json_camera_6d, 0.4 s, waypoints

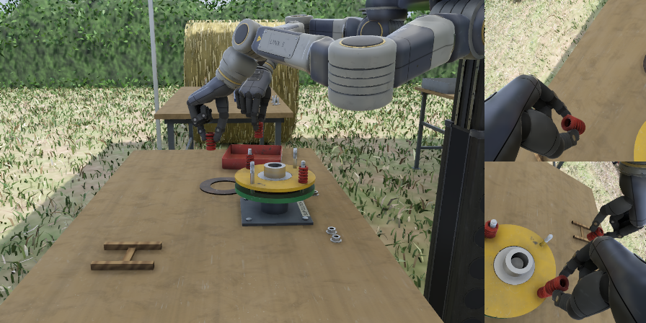R 40 -96 1069, 0 96 29, -43 26 -87, 7, tips 15 31 124, 17 62 125, 6 45 63, -10 42 56, -22 42 51. L -74 -60 947, 0 96 28, 91 11 -39, 8, tips 16 -29 124, 16 -60 125, 6 -45 63, -10 -43 56, -22 -42 51. Base. Camera 424, -1 -96 -28
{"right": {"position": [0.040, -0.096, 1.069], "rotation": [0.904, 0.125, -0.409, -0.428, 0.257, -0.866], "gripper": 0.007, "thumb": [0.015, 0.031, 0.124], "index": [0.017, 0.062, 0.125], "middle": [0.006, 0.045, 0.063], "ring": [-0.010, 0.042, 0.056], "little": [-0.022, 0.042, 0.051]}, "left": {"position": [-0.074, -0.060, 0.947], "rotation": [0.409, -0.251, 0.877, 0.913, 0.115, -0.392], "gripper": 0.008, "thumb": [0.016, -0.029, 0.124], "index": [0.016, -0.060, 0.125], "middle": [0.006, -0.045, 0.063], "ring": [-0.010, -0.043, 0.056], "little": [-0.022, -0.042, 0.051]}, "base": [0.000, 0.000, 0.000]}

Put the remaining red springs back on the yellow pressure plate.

{"right": {"position": [0.129, -0.088, 1.074], "rotation": [0.845, 0.149, -0.513, -0.534, 0.241, -0.810], "gripper": 0.000, "thumb": [0.017, 0.049, 0.117], "index": [0.019, 0.043, 0.118], "middle": [0.006, 0.045, 0.063], "ring": [-0.011, 0.044, 0.055], "little": [-0.022, 0.042, 0.051]}, "left": {"position": [0.014, -0.053, 0.955], "rotation": [0.434, -0.255, 0.864, 0.901, 0.113, -0.419], "gripper": 0.000, "thumb": [0.018, -0.049, 0.117], "index": [0.019, -0.041, 0.118], "middle": [0.006, -0.045, 0.063], "ring": [-0.011, -0.043, 0.056], "little": [-0.022, -0.042, 0.051]}, "base": [0.000, 0.000, 0.000]}
